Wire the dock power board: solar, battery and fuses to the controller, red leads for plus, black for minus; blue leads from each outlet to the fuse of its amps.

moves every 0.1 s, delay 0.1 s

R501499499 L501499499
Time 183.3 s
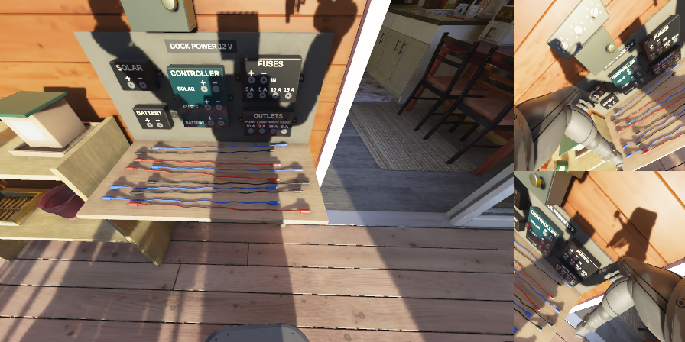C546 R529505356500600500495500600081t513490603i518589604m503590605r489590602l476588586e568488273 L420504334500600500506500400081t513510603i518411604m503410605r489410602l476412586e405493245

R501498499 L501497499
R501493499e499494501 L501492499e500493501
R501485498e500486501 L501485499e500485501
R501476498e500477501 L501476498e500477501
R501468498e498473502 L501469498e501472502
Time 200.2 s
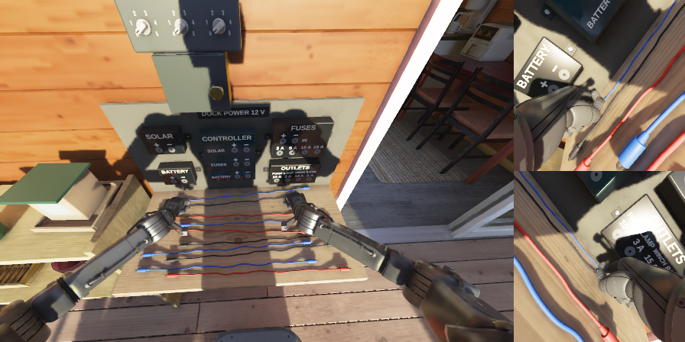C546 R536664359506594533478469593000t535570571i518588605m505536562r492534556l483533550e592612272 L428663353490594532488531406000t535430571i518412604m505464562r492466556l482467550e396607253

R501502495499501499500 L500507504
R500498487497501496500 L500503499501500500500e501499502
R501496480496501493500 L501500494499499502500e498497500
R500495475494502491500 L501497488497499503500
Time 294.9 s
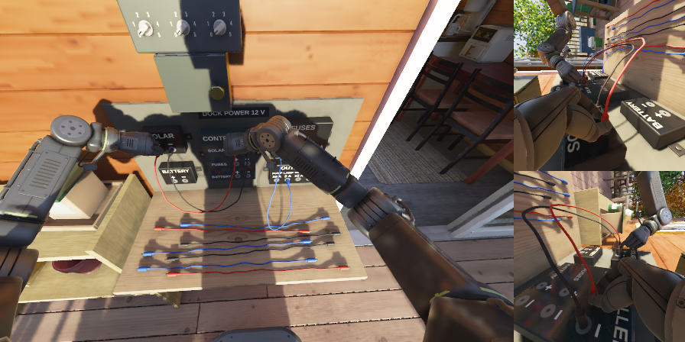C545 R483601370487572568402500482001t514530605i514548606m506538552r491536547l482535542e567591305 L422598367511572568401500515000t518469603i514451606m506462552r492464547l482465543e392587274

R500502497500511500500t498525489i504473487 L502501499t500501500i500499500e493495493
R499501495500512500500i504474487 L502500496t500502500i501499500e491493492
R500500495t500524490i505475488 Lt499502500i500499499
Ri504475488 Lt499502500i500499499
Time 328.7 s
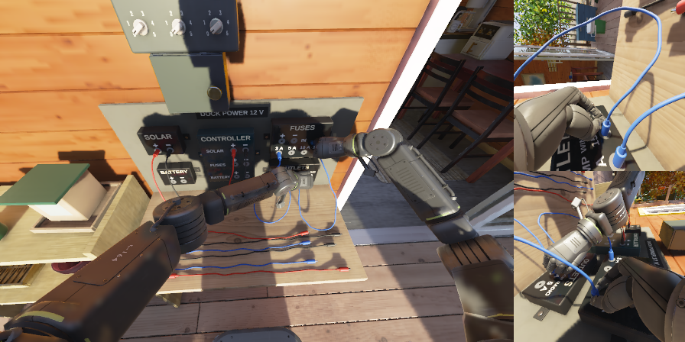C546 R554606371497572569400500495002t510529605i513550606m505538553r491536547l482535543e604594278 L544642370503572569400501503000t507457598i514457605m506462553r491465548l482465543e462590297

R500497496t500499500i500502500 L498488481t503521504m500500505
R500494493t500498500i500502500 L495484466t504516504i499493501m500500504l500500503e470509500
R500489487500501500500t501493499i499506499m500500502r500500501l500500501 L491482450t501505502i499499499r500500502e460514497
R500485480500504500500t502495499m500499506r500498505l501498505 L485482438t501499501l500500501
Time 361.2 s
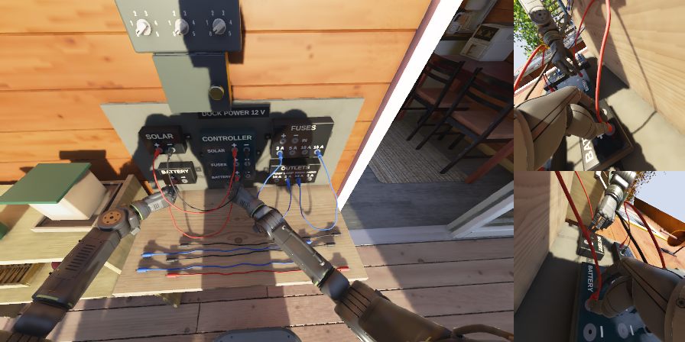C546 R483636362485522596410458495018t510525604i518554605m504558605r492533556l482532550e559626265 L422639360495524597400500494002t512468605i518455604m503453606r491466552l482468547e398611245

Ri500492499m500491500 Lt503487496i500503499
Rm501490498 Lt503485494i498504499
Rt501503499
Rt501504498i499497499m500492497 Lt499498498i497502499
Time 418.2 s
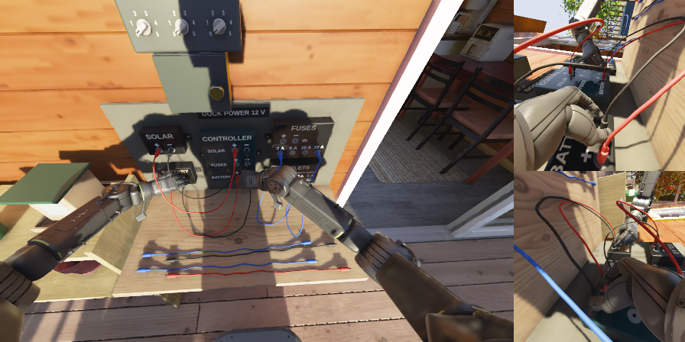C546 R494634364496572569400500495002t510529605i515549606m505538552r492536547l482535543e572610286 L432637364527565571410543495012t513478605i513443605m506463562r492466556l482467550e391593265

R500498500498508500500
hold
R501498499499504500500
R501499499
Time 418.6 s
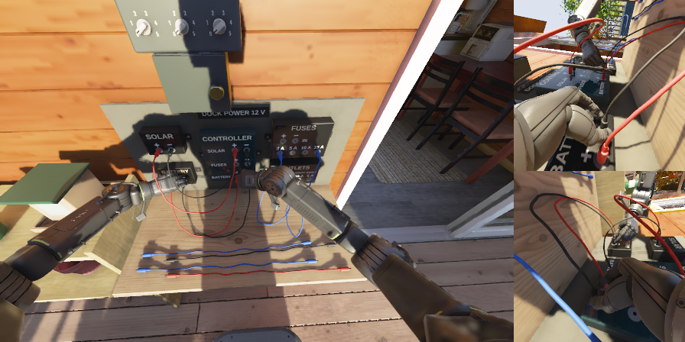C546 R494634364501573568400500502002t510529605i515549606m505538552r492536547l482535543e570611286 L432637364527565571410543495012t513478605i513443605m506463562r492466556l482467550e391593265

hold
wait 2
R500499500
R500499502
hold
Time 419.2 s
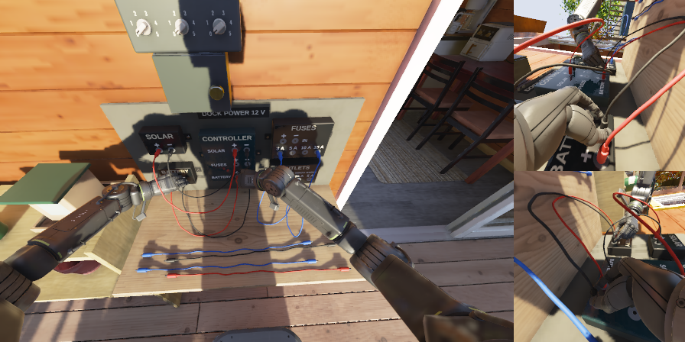C546 R494634364503574568400500504002t510529605i515549606m505538552r492536547l482535543e570612286 L432637365527565571410543495012t513478605i513443605m506463562r492466556l482467550e391593265

hold
R501499501
R501499503
R501499504
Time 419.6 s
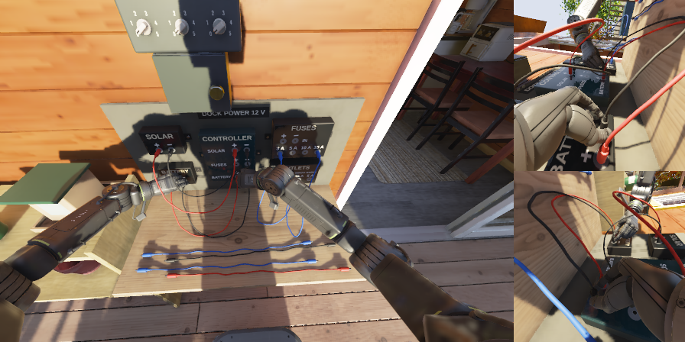C546 R494634365503574568400500504002t510529605i515549606m505538552r492536547l482535543e569611286 L432637364527565571410543495012t513478605i513443605m506463562r492466556l482467550e391593265

R501499504
R501499503
hold
hold
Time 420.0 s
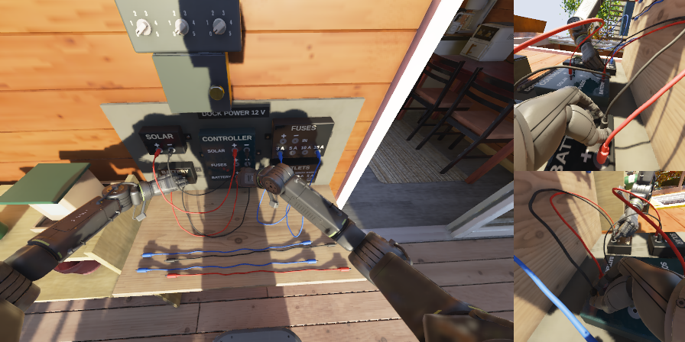C546 R494634366503574567400500504002t510529605i515549606m505538552r492536547l482535543e569611287 L432638364527565571410543495012t513478605i513443605m506463562r492466556l482467550e391593265

hold
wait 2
R500500501500496500500t503515495i501486494
R501500504500493500500t503516495i501485494
R502500506500489500500
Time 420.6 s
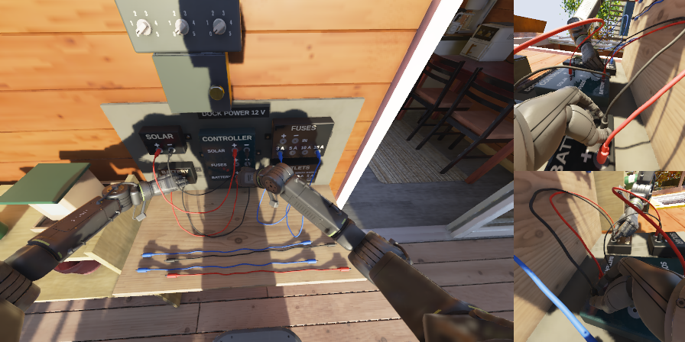C546 R494634366502574568400500503002t510529605i514548606m505538552r492536547l482535543e569611287 L432637365527565571410543495012t513478605i513443605m506463562r492466556l482467550e391593265

R502499508500488500500t504519493i503482493
R502500508500487500500t504522491i504480491
R502500508500488500500t503525490i503477489
R502500507500491500500t502527488i502474487
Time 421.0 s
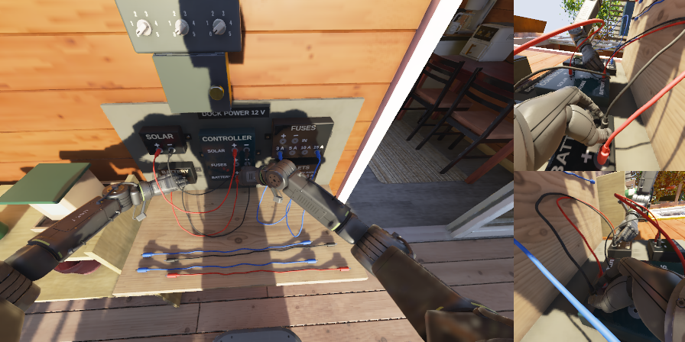C546 R493634368495574567400500492002t514529605i517548606m505538552r492536547l482535543e570607290 L432637365527565571410543495012t513478605i513443605m506463562r492466556l482467550e391593265

Rt502529486i505472485
Rt502530485i506471484
hold
hold
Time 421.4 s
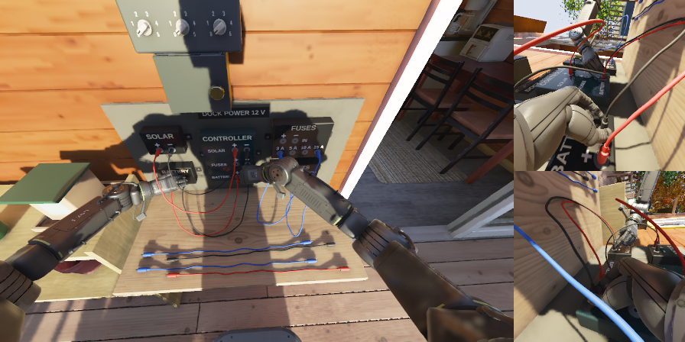C546 R494634370490574567401500484001t515530605i513549606m505538552r492536547l482535543e571605292 L433637365527565571410543495012t513478605i513443605m506463562r492466556l482467550e391593265

hold
R500500501501505500500t501527487i506472485
R500500499501510500500t501526488i505473486
R499500497501514500500t501525489i505474487
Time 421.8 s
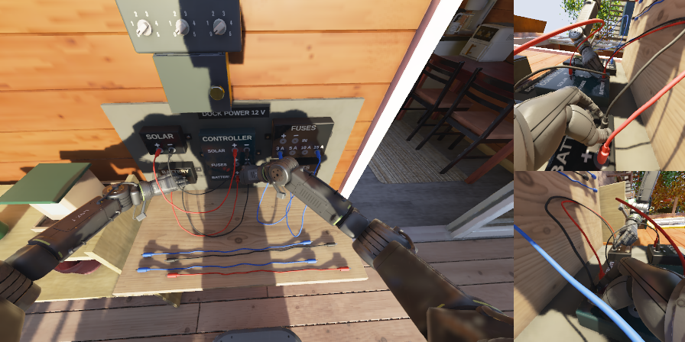C546 R493634369491574567401500486001t515530604i513549606m505538552r492536547l482535543e571605292 L432637365527565571410543495012t513478605i513443605m506463562r492466556l482467550e391593265

R499500496500515501500t501524489i505475488
R500500497500512501500t501524490
Ri505476489
Rt502521491i504478490
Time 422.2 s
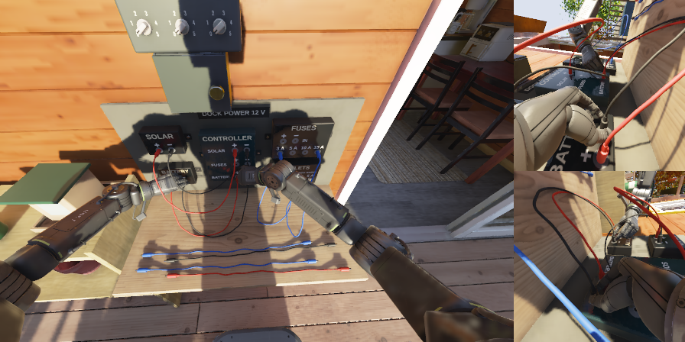C546 R493634368499574568400500500002t512530605i513549606m505538552r492536547l482535543e570608289 L433638365527565571410543495012t513478605i513443605m506463562r492466556l482467550e391593265

R501499498t502515495i503485494
Rt502512497i502488496
hold
Rt502512496
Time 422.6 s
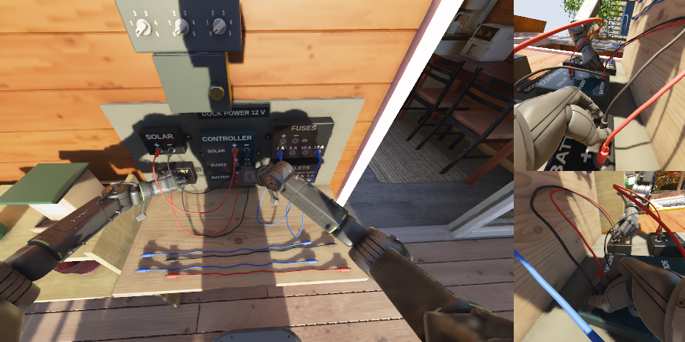C546 R493634368501573568400499501002t512529605i513549606m505538552r492536547l482535543e569609289 L433638364527565571410543495012t513478605i513443605m506463562r492466556l482467550e391593265

Rt502511496i502489496m500499501r500500501 L500498498501500500500
R501500499501500500500t502504498i501496498m500499504r500499503l500500502 L500497497502500500500
R501498497503500500500t501496499i499504499m500498507r500498507l501497504 L499494493504500500500
R501496494506500500500t501493500i499507500m500499509r500499505l501498506 L498490487506500501500
R501491487508503500500t501493500i499507500 L495488480508500501500
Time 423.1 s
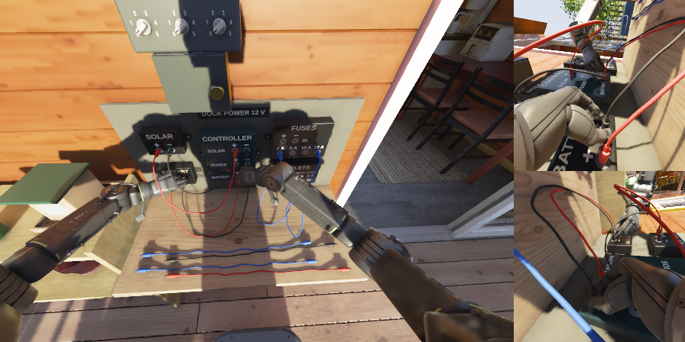C546 R493634368501573569400500501005t512527604i513552605m505536557r492534552l482534546e569609288 L432637364527564572410543496012t513478605i513443605m506463562r492466556l482467550e391593264

R501487478510507501500t501496500m500501503r500500502l500500503 L492487474511500501500
R503487467511512501500t500499500i500501500 L489491471512500501500
R506489457512516502500 L484495470513500501500
R509493450512518503500r500500501 L481498471513497501500
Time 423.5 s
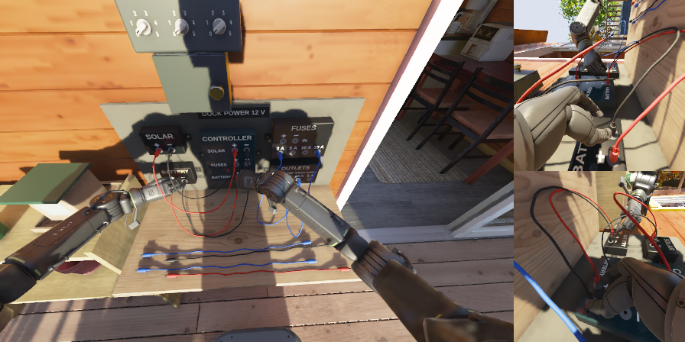C546 R494631362505565575400499508013t513522604i513557606m505537562r492534554l482533550e570614283 L429633357526556579409542500012t513478605i513443605m506463562r492466556l482467550e387593256

R512497446513520504500 L479499471512492501500
R515500445512520505500 L480499471510486500500
R516503443512521506500 L481497470508480500500
R518505443511521506500 L483496470506477499500
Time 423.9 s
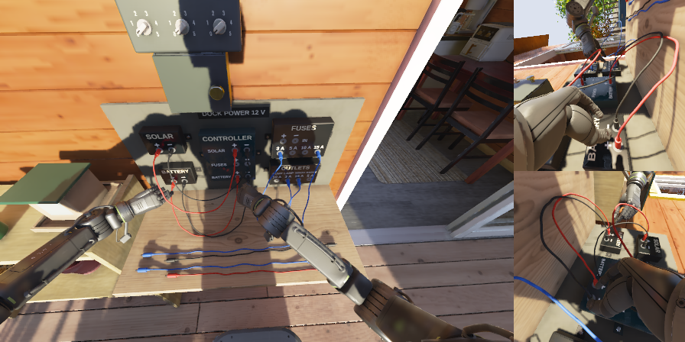C546 R498630344520555581405491529012t512522605i513557606m505537562r492534555l482533550e569627260 L422633348516545588409542495012t513478605i513443605m506463562r492466556l482467550e384595241

R519507442510522506500e487517417 L484496469504476499500
R521511442509522506500e491509420 L486499468502475498500
R522515442507522507500e497502428 L488504467500475498500
R523520444505522507500e502497436 L490509467498474497500
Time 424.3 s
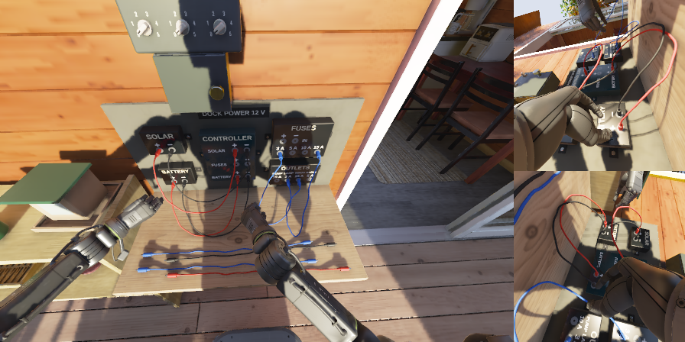C546 R504633327534550580415481549012t512522605i513557606m505537562r492534555l482533550e566631236 L417632339494543590414544474012t513478605i513443605m506463562r492466556l482467550e386599225

R524525447503522508500e502494440 L493513469495474497500
R526531450501522508500e499491444 L495516471493475497500
R527536455499522508500e497490449 L498519473491475497500
R528539459497522507500e496489457 L499520475490476497500
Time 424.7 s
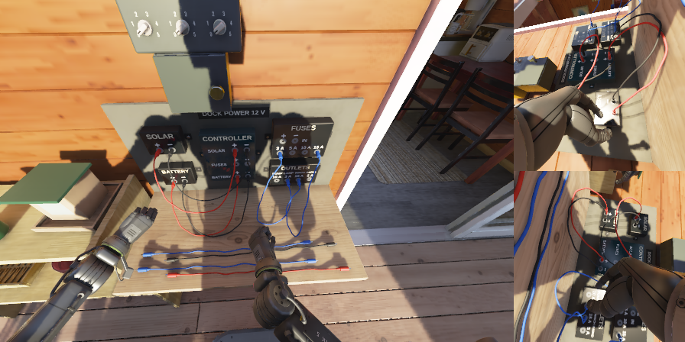C546 R511640314546551573428474564012t512522605i513557606m505537562r492534555l482533550e567629223 L414636331475547585424545453012t513478605i513443605m506463562r492466556l482467550e393606214

R530541464495522507500e500491469 L501521477489477498500
R533539472493522506500e504494483 L501520478487478498500
R537534484491521505500e505497494 L501520479486478499500
R540524500490521505500e500501502 L502519480485478499500
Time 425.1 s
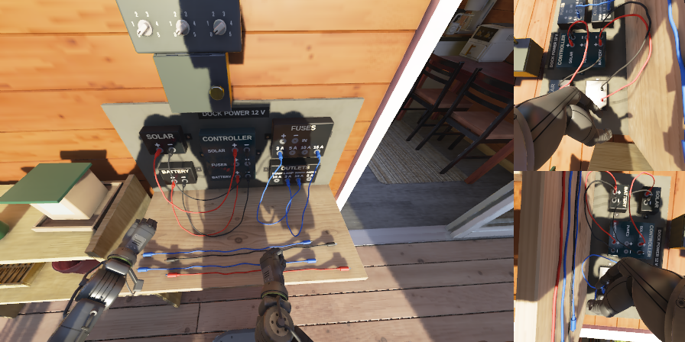C545 R520652303557558558446473580012t512522605i513557606m505537562r492534555l482533550e567627212 L413643324458558570439539431012t513478605i513443605m506463562r492466556l482467550e405613206

R540513517489521504500e492505510 L501519481485478499500
R537504529488521504500e482508518 L501518482484479500500
R533498535487521503500e470510521 L501517484484479500500
R529496536487519502500e466510526 L501515486484479501500
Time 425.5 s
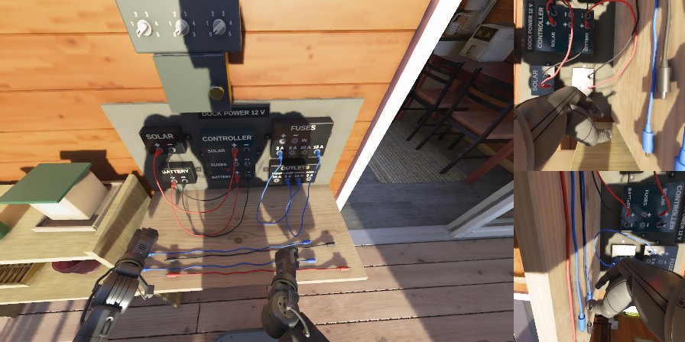C545 R533657308565567535468482593012t512522605i513557606m505537562r492534555l482533550e563628216 L413650316443568546459526412012t513478605i513443605m506463562r492466556l482467550e419620202

R525495534488517502500 L501513488484479502500
R521495529489513501500 L501511490485479503500
R518496524489509500500 L501509493485479503500e534517522
R514496518491505500500e481503518 L502507495487480503500e526514524
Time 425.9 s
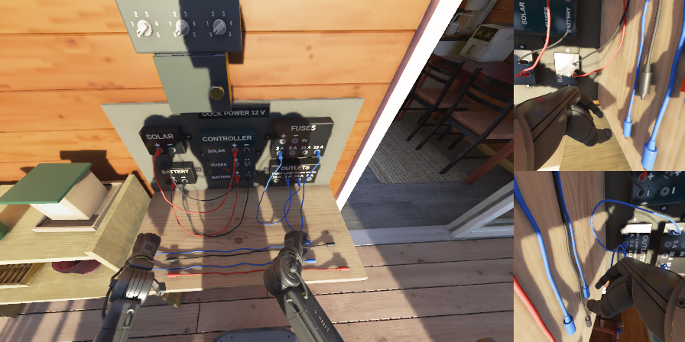C546 R540656316568571517483492598012t512522605i513557606m505537562r492534555l482533550e556630222 L412654313435572524477512403012t513478605i513443605m506463562r492466556l482467550e428624205

R509497513493502500500e482502510 L502504496490482503500e517511523
R506498508e485501504 L501502497493487502500e510507517
L501501498496492502500
L500500499
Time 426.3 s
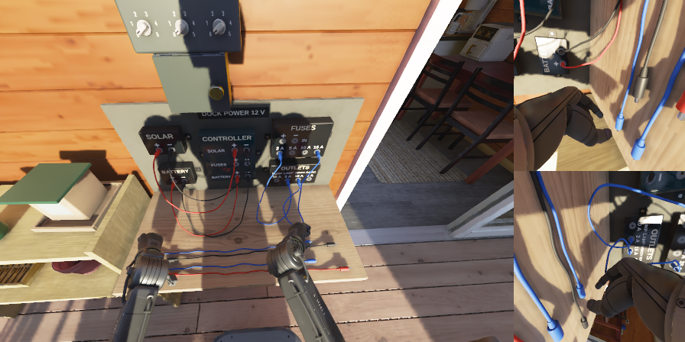C546 R543655320569572510486500599012t512522605i513557606m505537562r492534555l482533550e550631227 L413655311431572504495500400012t513478605i513443605m506463562r492466556l482467550e435628212

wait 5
R500500499
L500500500
hold
R500500500
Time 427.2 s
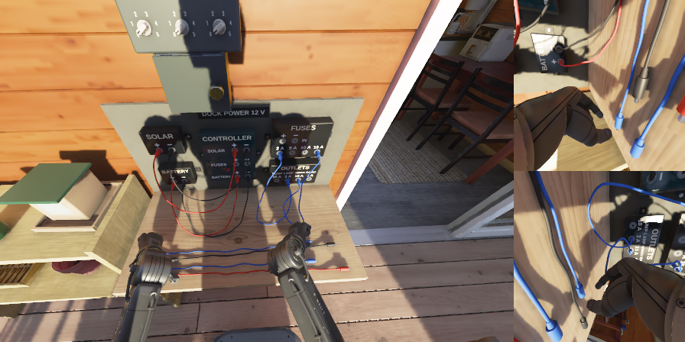C546 R543655320569572510486500599012t512522605i513557606m505537562r492534555l482533550e550631227 L412655311430572502496500400012t513478605i513443605m506463562r492466556l482467550e435628213

hold
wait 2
R500506500i500498500 L501503499e495499500
R500511501500501500500t501506499i501493498 L501507499500500499500e491498499
R500515501t500502500i500498500 L501511498e489497499
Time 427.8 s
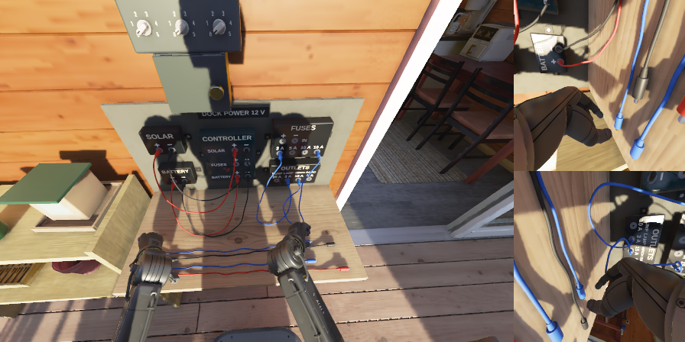C546 R543657321569572510486500599010t513523604i513554605m505537562r492534555l482533550e550631227 L413656311430572502496500400012t513478605i513443605m506463562r492466556l482467550e434628213

R501514501 L500512498e489497498
R501512501 L500511498e492498499
R500508502 L501510499e495499499
R500505502 L500508499
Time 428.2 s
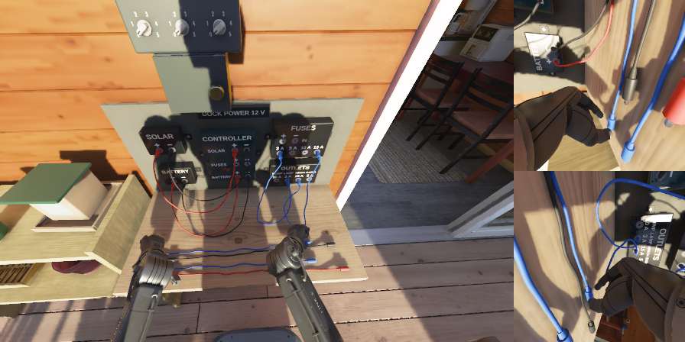C546 R543660321569572509487500599009t513524604i513554606m505537562r492534555l482533550e550631227 L413659311431572502496500400012t513478605i513443605m506463562r492466556l482467550e432628213

R500503503 L500508499
R500504502 L500507499
R500504501 L501506499
R500504500
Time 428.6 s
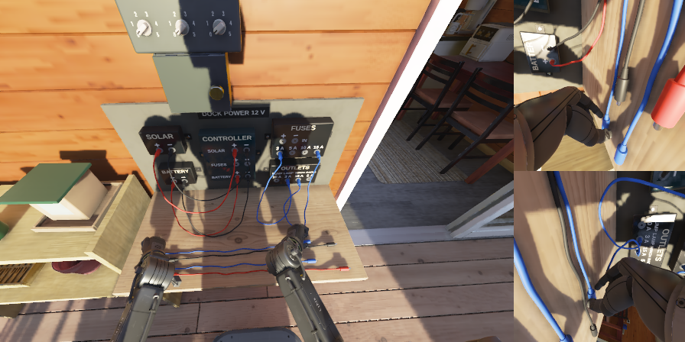C546 R543662322569572509486500599009t513524604i513554606m505537562r492534555l482533550e550631228 L413662310431572502496500400012t513478605i513443605m506463562r492466556l482467550e432628212

hold
hold
R501500499 L500500500
Ri500501500
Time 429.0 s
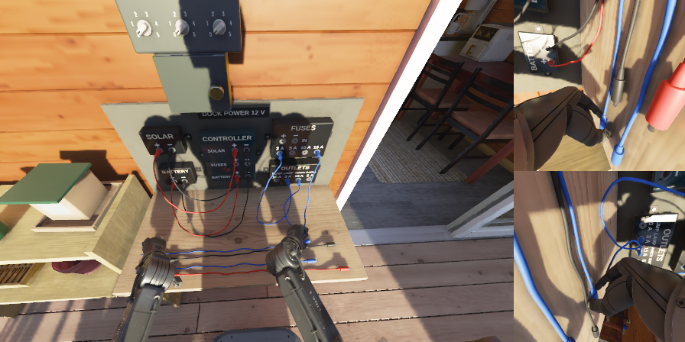C546 R543662322569572509486500599009t512524604i513554606m505537562r492534555l482533550e550631228 L413663310431572502496500400012t512478605i513443605m506463562r492466556l482467550e432628212

hold
hold
Rt500505500i500494500 Lt500495500i500505500
R501501500 L499500499
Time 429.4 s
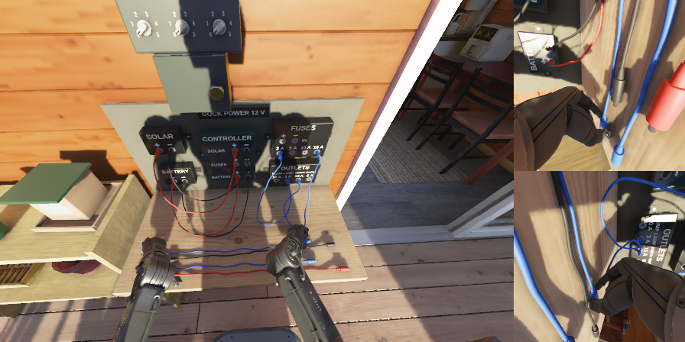C546 R543662322569572509486500599009t512524604i513555606m505537562r492534555l482533550e550631228 L413663311431572502496500400012t512478605i513444605m506463562r492466556l482467550e432628213

Rt500505500i501493500 Lt501495500i501506500
Rt500505500i501492499 Lt500495500i501507500
Rt500505499i501492498 Lt500495500i501507500
R502501499t501514495i503483494m500500498r500500498l500500499 Lt500495500i501508500
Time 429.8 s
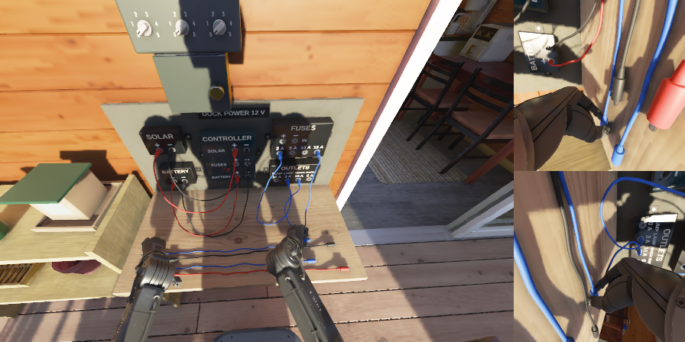C545 R543662322569572510486500599003t512528605i513550607m505537562r492534555l482533550e550631228 L412663311431572503496500400003t512472605i513449607m506463562r492466556l482467550e432628213

Rt503522491i505476489m500500497l500500498 Lt501495498i502508497
Rt503523491i505475489r500500498l501500498 Lt502487495i503515494m500500498r500500498l500500499
R501501499m500500497r500500498l501500498 Lt502480491i504522489m500500497l500500498
Rr500500498l501500498 Lt502479491i504522489r500500497
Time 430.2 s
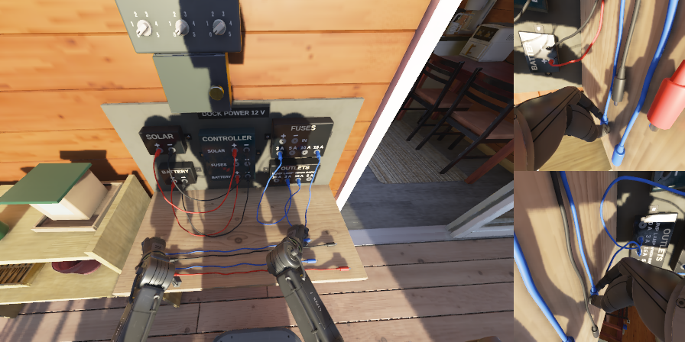C546 R543662322569572510486500599001t512530605i513549606m505537559r492534553l483533548e550631228 L412663311431572503496500400001t513470604i514450606m506463560r492466554l482467549e432628213

Rm500500497r500500498l500500498 Li504523490m500500497l501500498
Rr500500498l500500498 Lr500500498l501499498
Lt503480492m500500497r500500498
R500499499m500500498r499500498l500500498 L502497499500504500500r500500498l500500498
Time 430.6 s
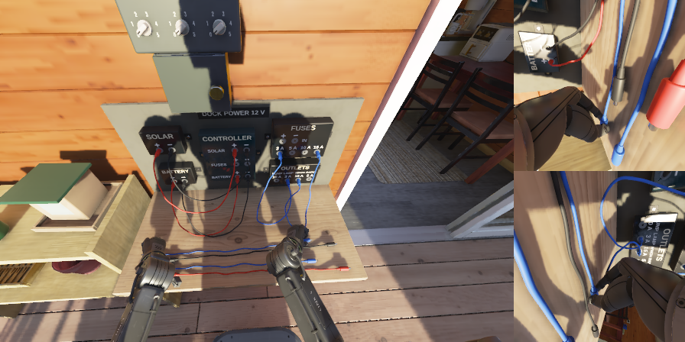C546 R543662322569572510486500599001t512530605i513549606m505537556r492534550l482533546e550631228 L412663311431572503496500400001t512470604i513451606m506463558r492466552l483467546e432628213

R499497498 L505491500500508500500
R496491495 L508477501500515500500t503482493i504519492m500500498r500500498l500500498
R494483493t502519493i504478491m500500498r500501498l500501499 L512462502501521500500t502489496i502513495m500500498r500500498
R493474491t502513496i503484495e500500498 L512446504501525500500t502491497i502511496m500500498r500499498
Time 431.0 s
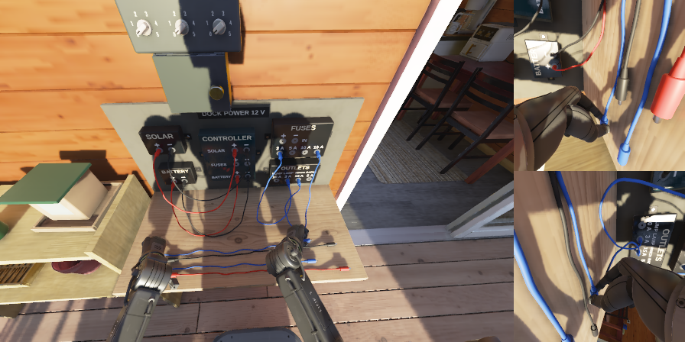C546 R543661321569572509486500599001t512530605i513549606m505537555r491534549l482533544e550631228 L414659311431572509487500401001t513471604i513451606m506463555r492467550l482467544e429627211

R494468490t501511496i502486495e502500499 L511436506500527500500t501489497i502512496m500500498l500499499
R498463491500499500500i502486495r500501499l500501499 L513431510500527500500t501486495i502514495m500499498
R501461492500497500500t501513496i502485495 L517430514500528500500t502483494i503515494r500499499
R507460493500492500500t502516495i503483494r500501500e499498491 L524432519500528500500t502482493i503517493l500499499
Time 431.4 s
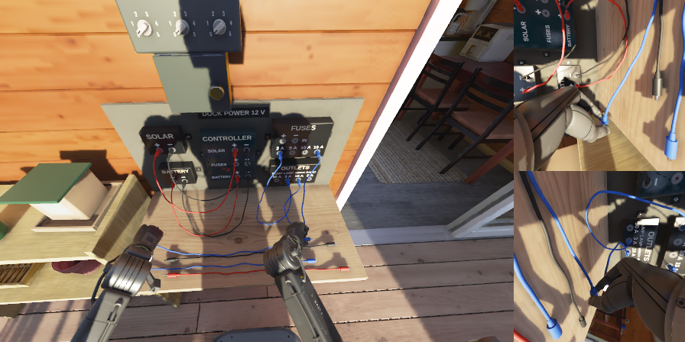C546 R541652319569572510486500599002t512528605i513548606m505537553r492535547l482535543e550631227 L417641314436572527461500408002t513471604i513451606m506462553r492466548l482466543e414620211

R513462495500488500500t502518494i503481493e502498488 L531436523500528500500t503480492i504520491
R521466499500484500500t502516495i503483494e509498487 L538441526500528500500t503478491i504521490r499499499
R528471503500481500500t502518494i503481493e525499493 L543446528500528500500
R534478507500480500500t502520493i502479491 L548451529500528500500
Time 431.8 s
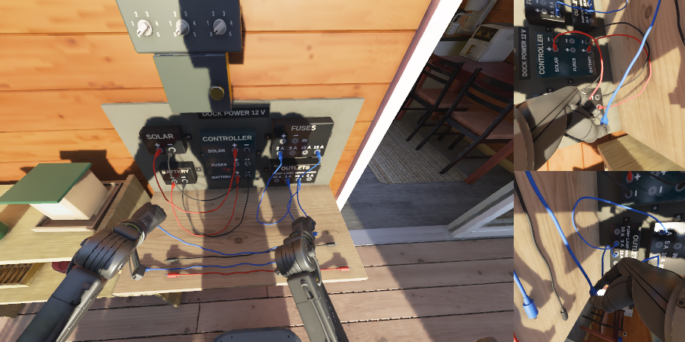C546 R545641318567572518474500596002t512529605i516548607m505537553r492536547l482535543e551631224 L427622321447572544436500423002t513471604i513452606m506462552r492465547l482465542e400614223

R538484510500479500500t503522491i501477489 L552455530500528500500r500499500e483478569
R538488514501479500500t504525490i504475488 L556460529500528500500e484471571
R538492517501480500500 L559464528500528500500e488468570
R534494522501480500500 L562471526500527500500e499473566
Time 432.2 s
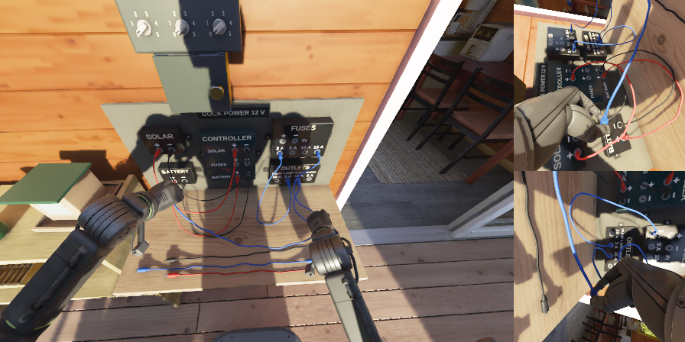C546 R555636322561572532453501588001t510529605i514547606m505537553r492536547l482535543e564630224 L443609331461572558417500444002t513471604i513452606m506462552r491464547l482465542e395609243

R530496526500480500500 L564476525500527499500
R525499531500479500500 L567481524500528499500
R519501535500479500500 L569484524500528499500
R513503537500479500500 L571486523500526499500e534493554
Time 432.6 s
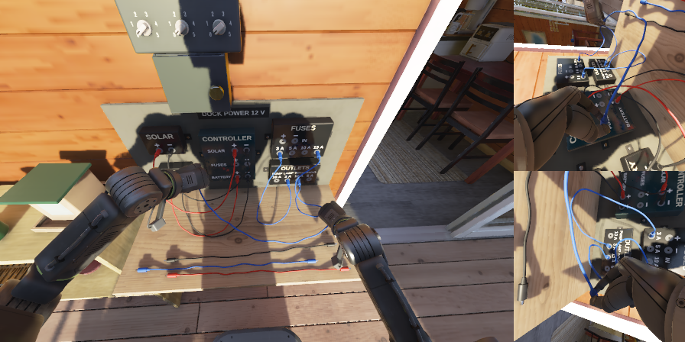C546 R564635332552572546433501575001t510529605i513547606m505537553r492536547l482535543e586624231 L465602339481572566404499473002t513471604i513452606m506462552r491464547l482465542e399602266

R508504538500479501500 L572487523500523499500e536488554
R503505539500479501500 L572488522501517499500
R499506539501479501500 L572488522
R495507538501480501500 L573490522
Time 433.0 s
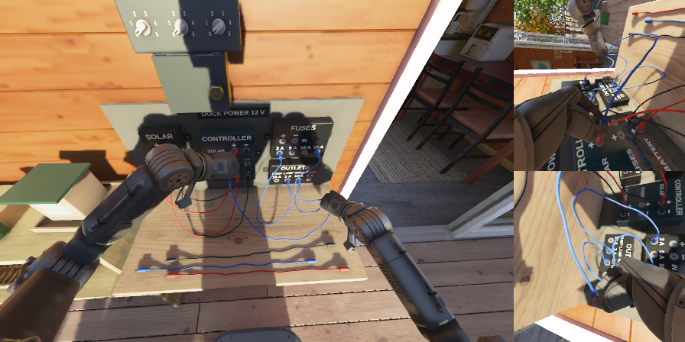C546 R565637342542572555420501560001t510529605i513547606m505537553r492536547l482535543e594620238 L484599345494573569400500492002t513471604i513452606m506462552r491464547l482465542e407600278

R491508537500480501500 L574492523
R486508534500479500500 L573497523500501500500
R482508531500479500500 L573503523e560488530
R481508528500479500500 L569510523e554485525
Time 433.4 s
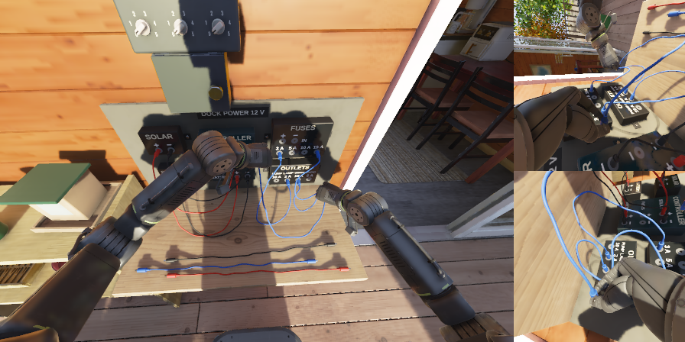C546 R561639355528572563408501540001t510529605i513547606m505537553r492536547l482535543e601613252 L508598353496573568400500495002t513471604i513452606m506462552r491464547l482465542e429597292

R482508525500479501500 L564515522e551487519
R485507522500479501500 L556518521e547491512
R488505519500479500500 L547519520
R492503516500479500500 L536517518
